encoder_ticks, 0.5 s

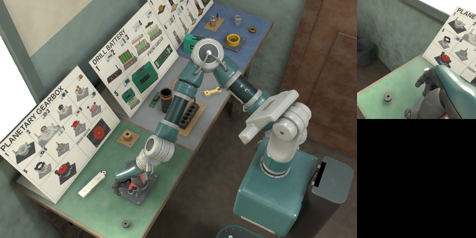R joints 117 12 -119 114 -121 38 -72, 455 172 115, -12 31 -94, 93 38 1, 32, tips 15 14 124, 15 80 125, 6 44 74, -10 40 66, -21 39 60. Torso joints 668. Base. Camera 39 548 1265, 29 -51 -81, -88 -47 -2
3379,2186,689,3343,669,2482,1227,32,15,14,124,15,80,125,6,44,74,-10,40,66,-21,39,60,668,0,0,2048

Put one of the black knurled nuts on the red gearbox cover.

3342,2020,719,3231,734,2561,1027,33,15,14,124,15,80,125,6,44,74,-10,40,66,-21,39,60,667,0,0,2048
